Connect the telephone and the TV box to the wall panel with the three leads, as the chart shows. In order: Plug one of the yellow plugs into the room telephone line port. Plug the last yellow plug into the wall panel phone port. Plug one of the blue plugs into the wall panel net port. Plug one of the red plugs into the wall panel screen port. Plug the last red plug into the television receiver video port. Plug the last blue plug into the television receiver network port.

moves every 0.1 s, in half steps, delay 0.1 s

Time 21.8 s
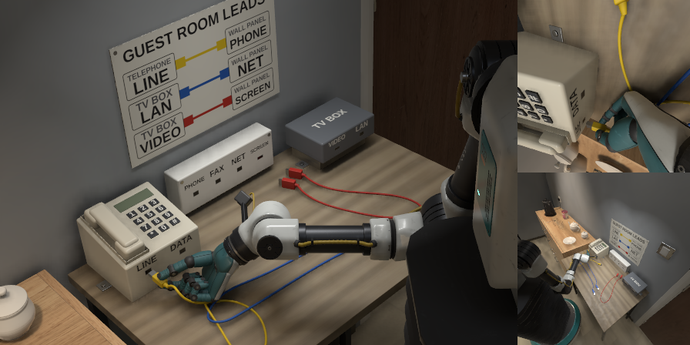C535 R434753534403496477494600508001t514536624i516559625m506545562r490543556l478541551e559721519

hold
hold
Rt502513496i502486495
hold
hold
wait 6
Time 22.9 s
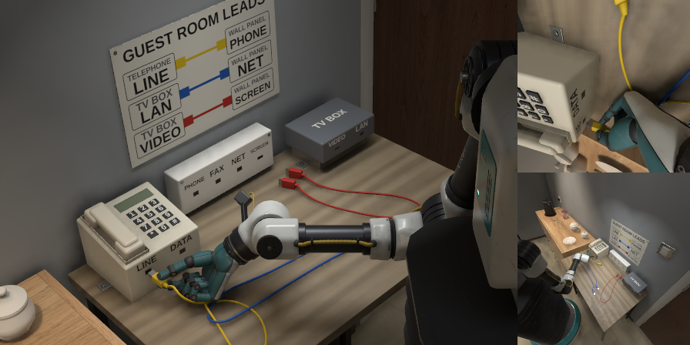C535 R434753534403496477494600508001t513536624i516559626m506545562r490543556l478541551e559721519

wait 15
R501496498495502497500
R501496498489504493500
R501494496484506490500
R499494496484506490500
R498496499487504491500
R497496503492502494500
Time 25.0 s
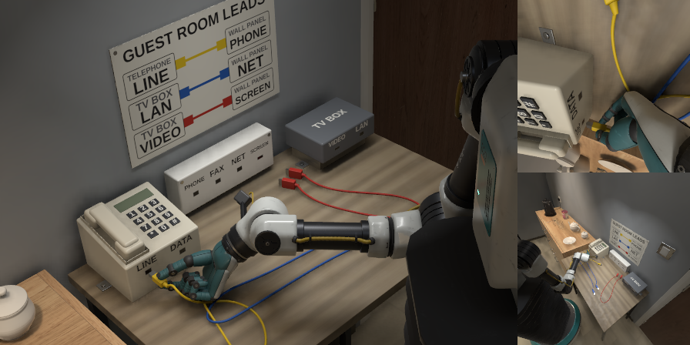C535 R434752533402500481500600498001t513536624i516559626m506545562r490543556l478541551e558720520

hold
hold
hold
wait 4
R499496498498502501500
R498496501498504499500
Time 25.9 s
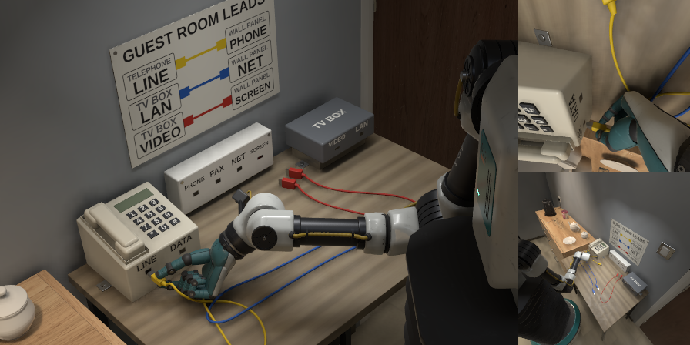C535 R433752534402501482502600495001t513536624i516559626m506545562r490543556l478541551e557720521

R496498501
R497498503
R495498504
R495496506
R495496504
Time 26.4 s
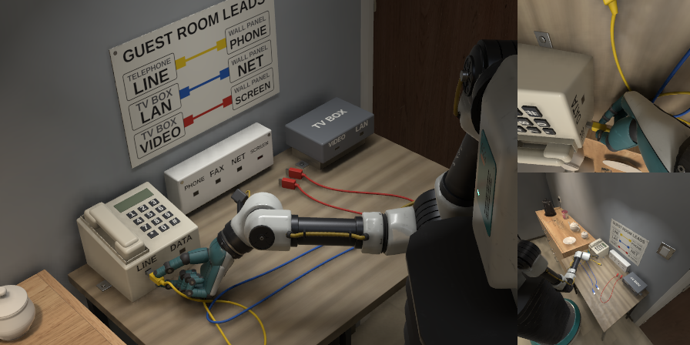C535 R432753535401501483502600494001t513536624i516559626m506545562r490543556l478541551e556720521

R495496504
R493494504t504515495i503485494
R492494507t504517494i503482493
R492494507t505520493i504479492
R492494507t505522491i504477490
